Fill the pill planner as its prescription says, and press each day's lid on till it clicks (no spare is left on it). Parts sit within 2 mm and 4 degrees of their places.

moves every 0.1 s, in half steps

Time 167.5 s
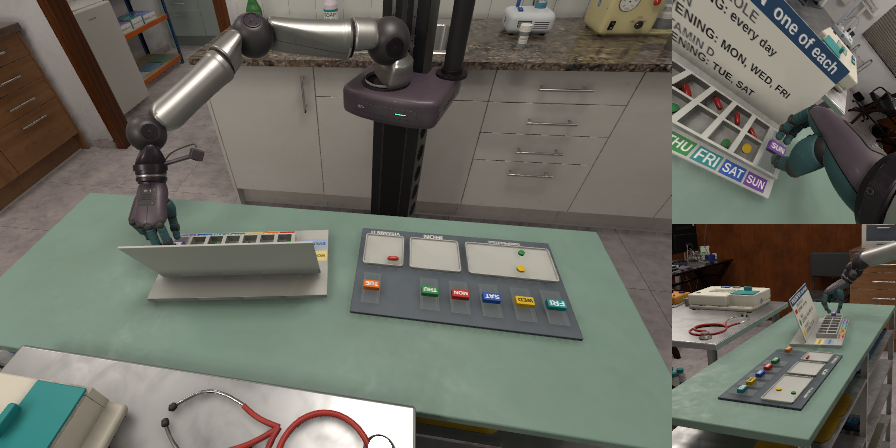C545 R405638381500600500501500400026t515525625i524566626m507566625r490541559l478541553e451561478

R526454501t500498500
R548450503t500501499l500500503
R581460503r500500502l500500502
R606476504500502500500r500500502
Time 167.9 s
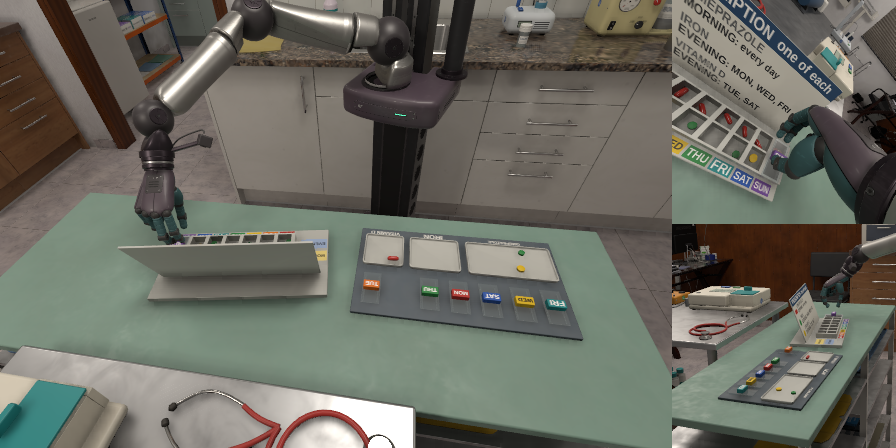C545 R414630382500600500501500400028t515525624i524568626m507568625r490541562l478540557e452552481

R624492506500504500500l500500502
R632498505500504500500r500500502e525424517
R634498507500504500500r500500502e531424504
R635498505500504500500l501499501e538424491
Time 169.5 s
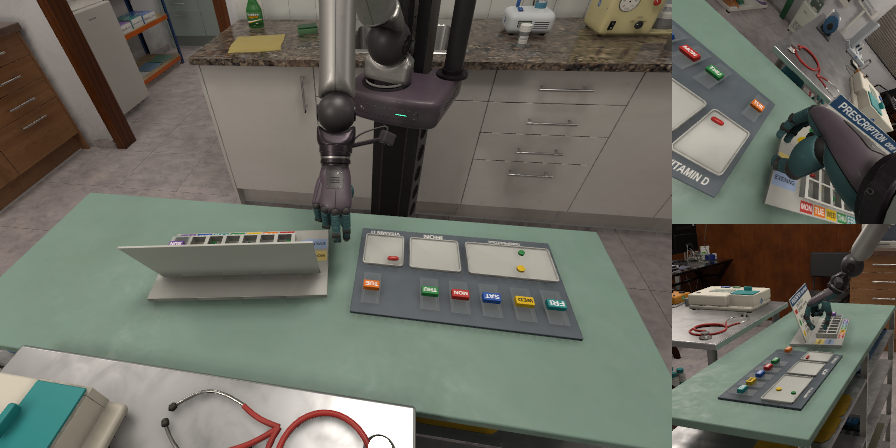C545 R504630377500600500490500401028t515525624i524568626m507568625r490541566l479539560e505504453

R625498459500504500500
R625498453500504500500
R622498451500504500500
R620498447500504500500
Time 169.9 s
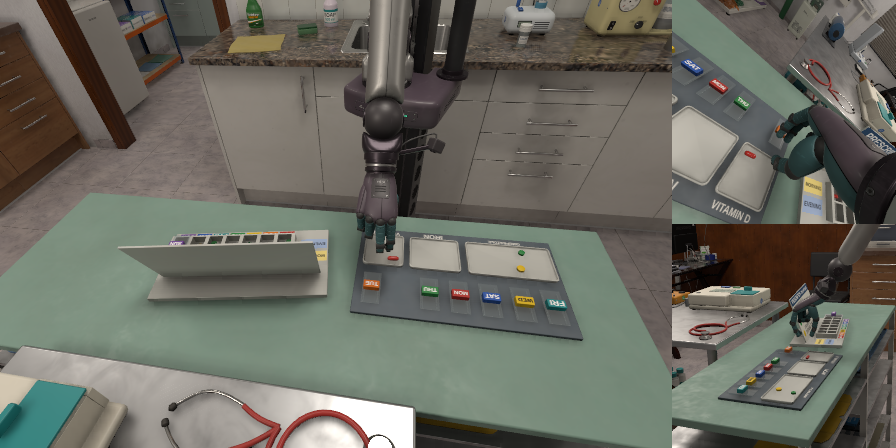C545 R525630369500600500487500401028t515525624i524568626m507568625r490541566l479539560e528503444

R619498445500504500500
R619498442500504500500
R619498442500504500500
R617498441499504501500
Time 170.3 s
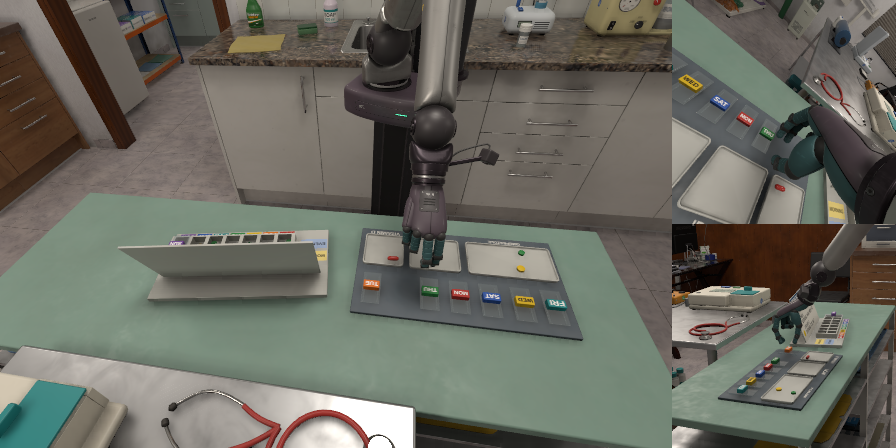C545 R545630358500600501484501401028t515525624i524568626m507568625r490541566l479539560e551508440

R616498443
R612498444499502501500
R601500450
R584502457499502499500
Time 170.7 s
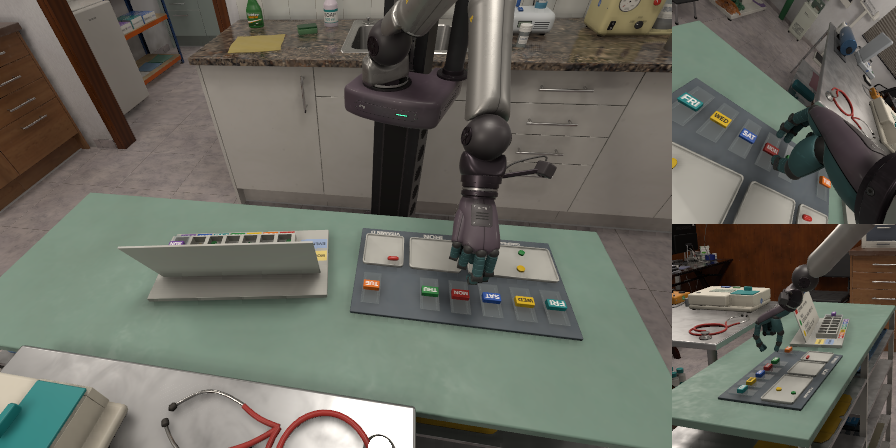C545 R564630348500600500483500401028t515525624i524568626m507568625r490541566l479539560e570516440

R563508468
R544512478
R525510490
hold
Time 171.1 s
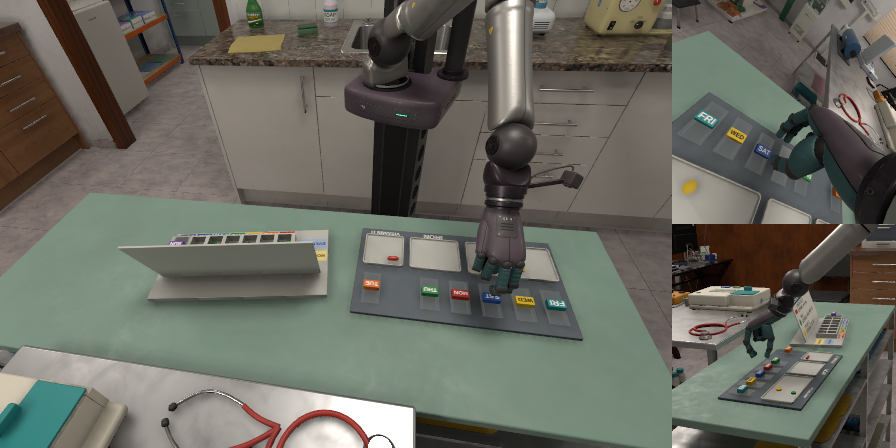C545 R572632344500600500482500402028t515525624i524568626m507568625r490541566l479539560e577522439

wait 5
R497498503
hold
hold
hold
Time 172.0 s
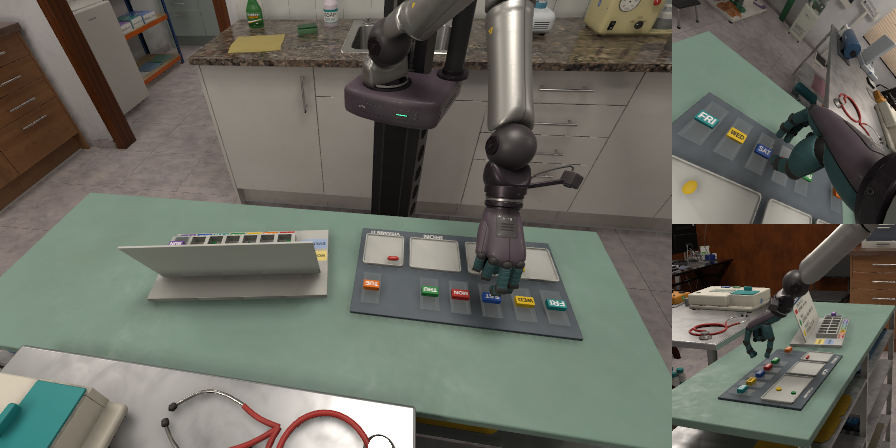C545 R572632344500600500482500402028t515525624i524568626m507568625r490541566l479539560e577522439

R501510501
R506524500500498500500
R507540498
R507548498501498501500
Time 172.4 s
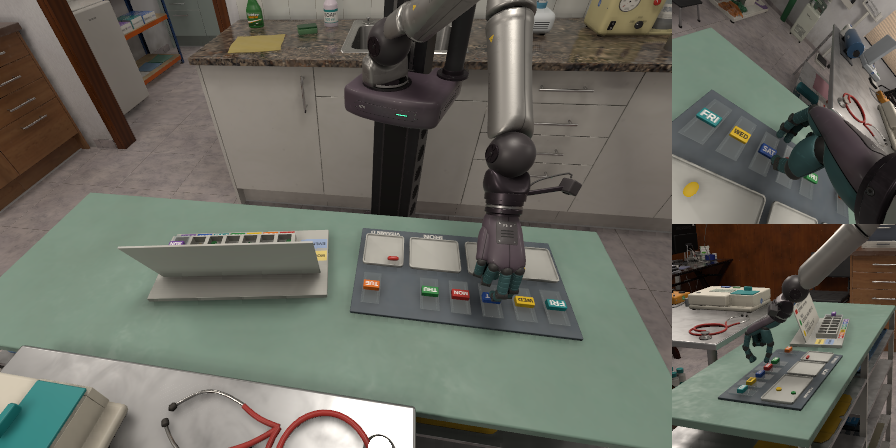C545 R573637344500600500483500401028t515525624i524568626m507568625r490541566l479539560e578524437

R503548500
R501544501500498500500
R500534503
R500524503
